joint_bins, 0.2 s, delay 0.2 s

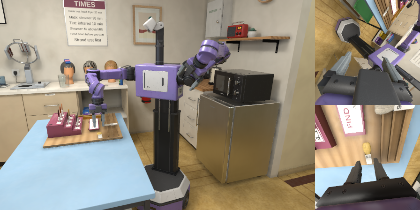R joints 93 37 82 87 63 91 156, 582 -150 83, 12 7 -99, -73 69 -4, 37. L joints 150 47 26 74 44 -143 48, 450 324 357, -39 -58 -72, -19 -71 67, 94. Torso joints 742. Base. Camera 1437 611 516, -88 -40 -27, -41 91 1

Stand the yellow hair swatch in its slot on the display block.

128 128 128 128 128 128 128 100 128 128 128 128 128 128 128 255 128 128 128 128
